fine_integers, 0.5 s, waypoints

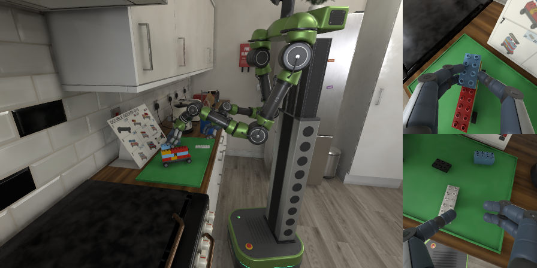R 427 -137 975, 67 -3 -74, 16 -97 18, 43, tips 0 -31 130, 12 30 131, -12 29 131. L 649 117 1041, 51 41 -76, 42 -88 -21, 24, tips 0 21 144, 12 -18 145, -12 -23 146. Base. Camera 557 1092 1460, -8 -93 -35, -100 9 0
42732,-13708,97487,28151,3207,10787,4344,0,-3098,13006,1151,2975,13061,-1151,2936,13059,64920,11683,104138,-26198,-4859,-8706,2383,0,2058,14415,1151,-1783,14516,-1152,-2288,14639,0,0,0

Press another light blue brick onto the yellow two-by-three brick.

42717,-13692,97496,28145,3213,10775,4446,0,-3105,12999,1152,2965,13071,-1152,2994,13009,64880,11618,103403,-26003,-4621,-9587,860,0,289,13773,1152,-702,14175,-1152,-188,13839,-4,-10,-3
